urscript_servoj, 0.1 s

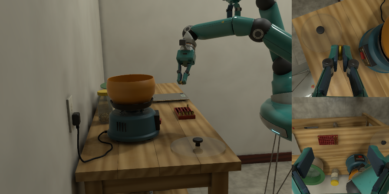R joints -41 15 64 -16 113 36, 360 -92 1319, 0 0 -100, 0 100 0, 96. L joints -30 57 52 -58 90 -78, 629 96 1097, 28 60 -75, 90 -43 0, 8. Torso joints 566. Camera 844 1356 1331, -5 -97 -23, -100 6 -4
servoj([-0.7143, 0.2666, 1.1145, -0.2859, 1.9803, 0.6290]) # right
rq_move(0) # right
servoj([-0.5227, 0.9900, 0.9134, -1.0121, 1.5627, -1.3607]) # left
rq_move(233) # left
set_torso([0.566])

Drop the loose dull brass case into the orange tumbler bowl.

servoj([-0.5358, 0.9495, 0.9522, -1.0798, 1.4752, -1.4656]) # left
rq_move(255) # left
